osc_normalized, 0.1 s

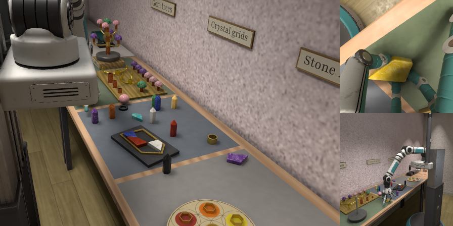R 174 618 819, 0 0 -100, 97 23 0, 42, tips 0 -30 148, 113 -37 129, 17 23 148, -17 23 148, -110 -36 132. Base. Camera 104 -775 1480, 29 84 -46, 95 -30 6

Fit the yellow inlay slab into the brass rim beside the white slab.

[0.000, 0.000, 0.000, 0.000, 0.000, 0.000, 0.68, 0.000, 0.041, -0.018, -0.019, 0.006, 0.019, -0.019, -0.021, -0.013, 0.018, -0.025, -0.014, 0.019, 0.006, 0.019, 0.000, 0.000, 0.000]
